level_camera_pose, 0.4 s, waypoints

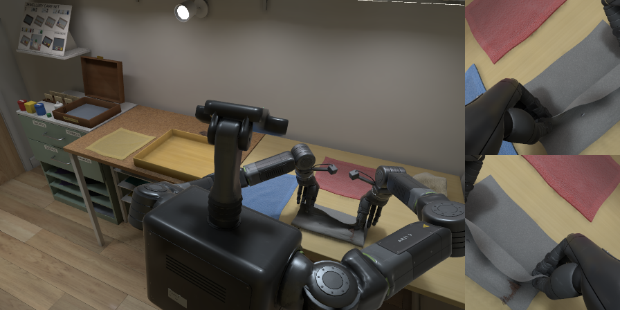R 443 806 817, -25 90 -37, 22 43 88, 0, tips 15 38 125, 22 49 125, 4 47 126, -13 47 122, -28 49 109. L 277 806 896, -13 89 -43, -54 -43 -73, 0, tips 15 -38 125, 21 -50 126, 4 -47 126, -13 -47 122, -28 -49 109. Base. Camera 1602, 0 54 84, 100 1 0
R611701454475590463522543588000t500500500i500500500m500500500r500500500l500500500 L569702474487589457446457427000t500500500i500500500m500500500r500500500l500500500 B500500500

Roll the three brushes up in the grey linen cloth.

R611705455471584454520552583000t500510497i499493497m500497499l501499500 L570705475483584448448448432000t501490497i500507498m500503499r500499500
